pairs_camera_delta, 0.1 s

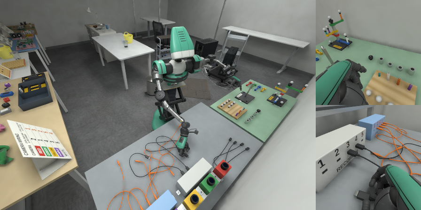R 212 375 1003, 33 89 33, -71 46 -53, 17, tips 17 24 106, 17 69 108, 6 43 74, -10 41 66, -21 39 60. L 775 -159 1321, -5 97 22, -100 -6 4, 72, tips 15 12 123, 15 -106 124, 6 -43 75, -10 -40 66, -21 -39 60. Base. Camera 1748, 2 -74 -68

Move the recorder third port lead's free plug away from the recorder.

R: position x=+3 y=+5 z=+1 rotation rx=-0.5 ry=+0.5 rz=+0.2 thumb thumb_x=+0 thumb_y=+0 thumb_z=+1 index index_x=+0 index_y=+0 index_z=+0 middle middle_x=+0 middle_y=+0 middle_z=+0 ring ring_x=+0 ring_y=+0 ring_z=-1 little little_x=+0 little_y=+0 little_z=+1 | L: position x=+0 y=+0 z=+0 grip=-1 thumb thumb_x=+0 thumb_y=+0 thumb_z=+0 index index_x=+0 index_y=+0 index_z=+0 middle middle_x=+0 middle_y=+0 middle_z=+0 ring ring_x=+0 ring_y=+0 ring_z=+1 little little_x=+0 little_y=+0 little_z=+0
